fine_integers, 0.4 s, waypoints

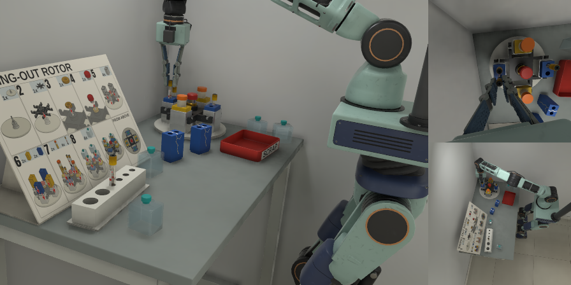R 663 -173 157, 0 -4 -100, -99 -17 0, 15. Base. Camera -4 1139 468, 33 -88 -33, -92 -38 9
66269,-17318,15745,23819,-20105,407,1486,0,0,0

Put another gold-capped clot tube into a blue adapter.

66249,-17269,13279,23825,-20117,441,1040,0,3,0
